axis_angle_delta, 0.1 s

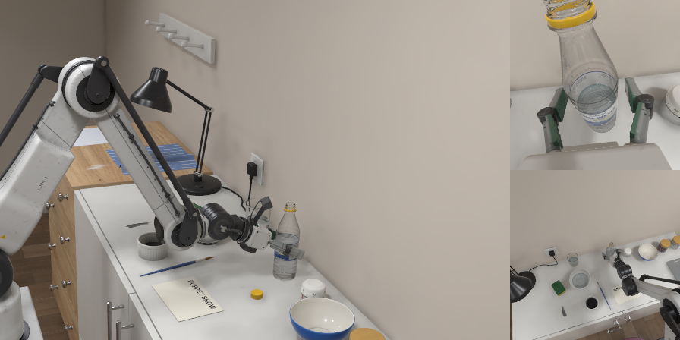R 807 33 90, 90 4 -43, 4 -100 0, 91. Camera -18 -1390 925, 41 84 -36, 91 -42 6

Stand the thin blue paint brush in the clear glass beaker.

position: 0.0 0.0 0.0; gripper: 9.2
